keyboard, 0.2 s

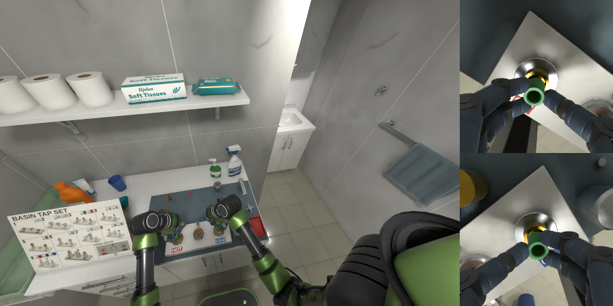R -57 783 304, 5 100 -3, 94 -6 -32, 10, tips 0 -15 144, 12 12 146, -12 13 147. L -259 785 262, -5 100 -4, 75 6 65, 10, tips 0 14 144, 12 -14 146, -12 -12 146. Base. Camera 1792, 0 69 73, 100 0 0

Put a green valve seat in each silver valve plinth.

R> f5 x10 L> f5 w1 x10
